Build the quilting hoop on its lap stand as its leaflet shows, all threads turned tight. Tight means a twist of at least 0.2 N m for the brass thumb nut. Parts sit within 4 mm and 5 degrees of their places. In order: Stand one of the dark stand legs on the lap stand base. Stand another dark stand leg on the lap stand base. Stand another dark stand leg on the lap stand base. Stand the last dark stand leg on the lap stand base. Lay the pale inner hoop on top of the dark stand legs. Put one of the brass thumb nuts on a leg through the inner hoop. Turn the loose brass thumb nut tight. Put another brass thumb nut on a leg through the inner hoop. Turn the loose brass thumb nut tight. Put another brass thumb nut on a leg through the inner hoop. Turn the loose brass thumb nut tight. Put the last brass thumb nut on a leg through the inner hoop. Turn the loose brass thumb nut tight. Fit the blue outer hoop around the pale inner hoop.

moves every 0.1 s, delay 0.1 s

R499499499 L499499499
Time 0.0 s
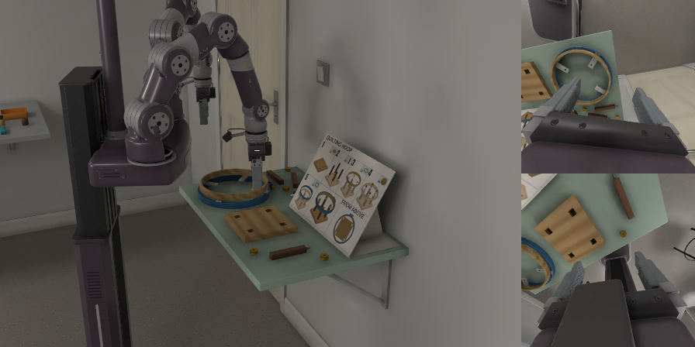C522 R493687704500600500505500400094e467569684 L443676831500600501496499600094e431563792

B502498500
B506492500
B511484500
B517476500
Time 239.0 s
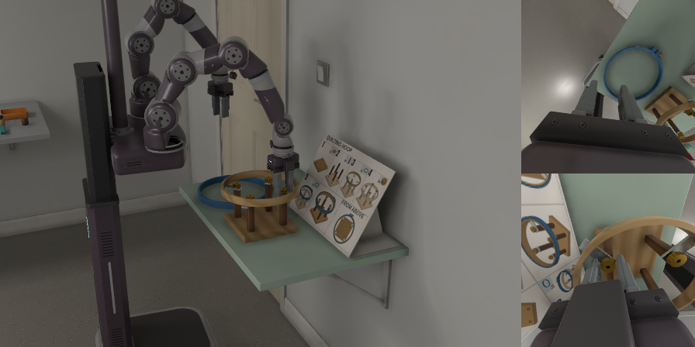C522 R515708730501600499419500442033e476593731 L457675842500600499572499431039e412569828

R499499500500442500500
R499499500500442500500
R499499500500442500500
R499499500500442500500
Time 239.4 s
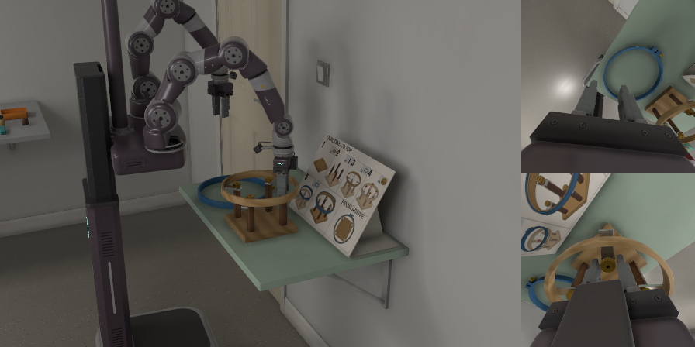C522 R515708730501600500489500401033e476593731 L457675842500600499572499431039e412569828

R499499500499442500500
R499499500499442500500
R499499500500442500500
R499499500500442500500
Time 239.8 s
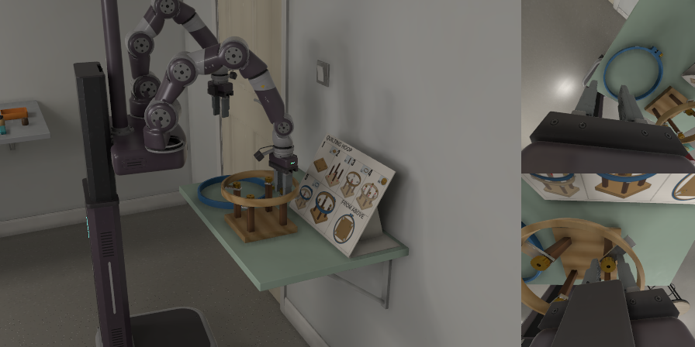C522 R515708730500600499566499425033e476593731 L457675842500600499572499431039e412569828

R499499500500442500500
R499499500500441500500
R499499500500442500500
R499499500500442499500
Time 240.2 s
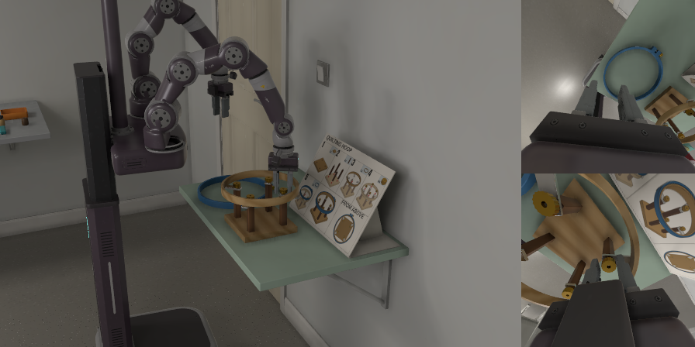C522 R515708730500600500599500510033e476593731 L457675842500600499572499431039e412569828

R499499500500442499500
R499499500500442500500
R499499500500444500500
R499499500500453500500
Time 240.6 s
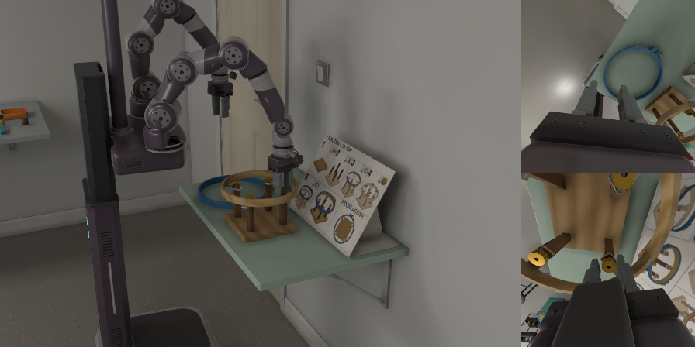C522 R515708730500600500567500574033e476593731 L457675842500600499572499431039e412569828

R499499500500466500500
R499499500500482500500
hold
R499500500500499500500
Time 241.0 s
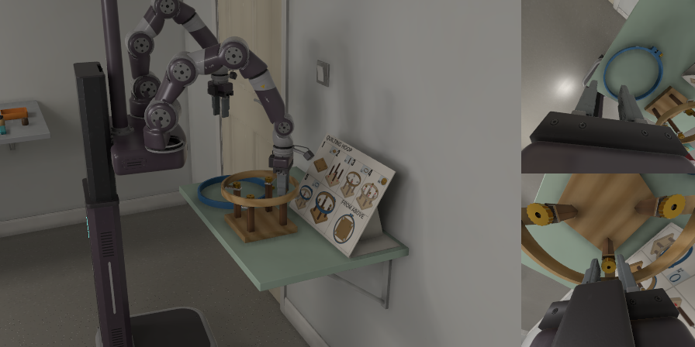C522 R515708730500600500522500597033e476593731 L457675842500600499572499431039e412569828

hold
R499499500
R499499500500502499467
R499499500500512499500
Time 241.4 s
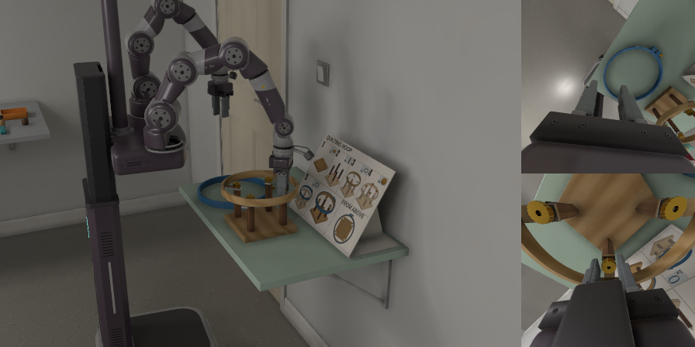C522 R515708730500600500521500598033e476593731 L457675842500600499572499431039e412569828

R499499500500524500500
R499499500500540500500
R499499500500551500500
R499499500500557500500
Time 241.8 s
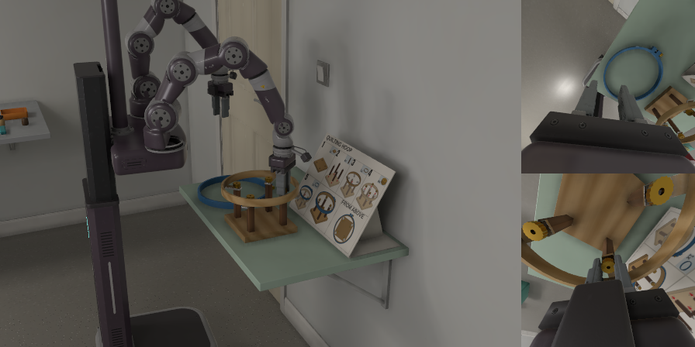C522 R515708730500600499552500585025e476593731 L457675842500600499572499431039e412569828

R499499500500558500500
R499499500500558500500
R499499500500558500500
R499499500500558500500
